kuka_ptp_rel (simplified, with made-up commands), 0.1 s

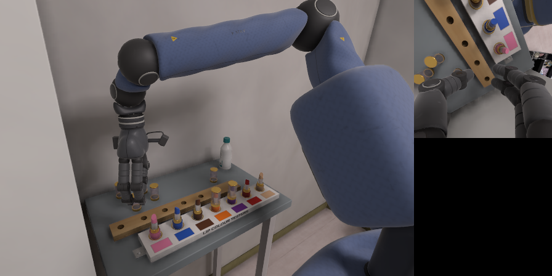R joints 140 4 -101 105 -64 51 42, 508 209 112, -10 1 -100, -91 40 9, 35, tips 0 -30 177, 15 28 178, -15 28 178. Torso joints 317. Base. Camera -24 258 469, 85 -39 -37, -41 -91 2

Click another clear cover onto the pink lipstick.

PTP_REL {A1 -0.44, A2 -0.71, A3 -1.25, A4 -2.04, A5 0.00, A6 -0.63, A7 0.38}
GRIP(35.3)
